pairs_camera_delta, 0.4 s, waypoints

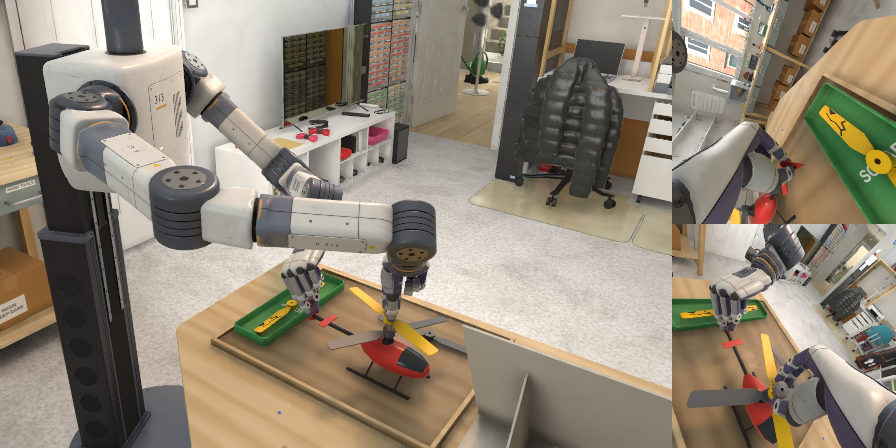R 94 144 1013, -4 91 42, 10 -41 91, 18, tips 15 30 124, 24 63 125, 6 63 125, -10 40 63, -21 39 57. L -46 159 1135, 30 95 3, 61 -22 76, 0, tips 16 -40 124, 17 -52 126, 6 -45 62, -10 -44 56, -22 -42 51. Base. Camera 1521, 3 -91 -42

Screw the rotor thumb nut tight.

R: position x=-1 y=+0 z=-1 rotation rx=-1.2 ry=+39.6 rz=+17.6 grip=-15 thumb thumb_x=+1 thumb_y=+12 thumb_z=-3 index index_x=-1 index_y=-7 index_z=-2 middle middle_x=+0 middle_y=-5 middle_z=-2 ring ring_x=+0 ring_y=+0 ring_z=-5 little little_x=+0 little_y=+0 little_z=-2 | L: position x=-1 y=+1 z=-1 rotation rx=+0.1 ry=+0.0 rz=+0.0 thumb thumb_x=+2 thumb_y=-11 thumb_z=-4 index index_x=+1 index_y=+12 index_z=-4 middle middle_x=+0 middle_y=+0 middle_z=+0 ring ring_x=+0 ring_y=+0 ring_z=+0 little little_x=+1 little_y=+0 little_z=+0 | base forward=+0 left=+0 turn_left=+0.0
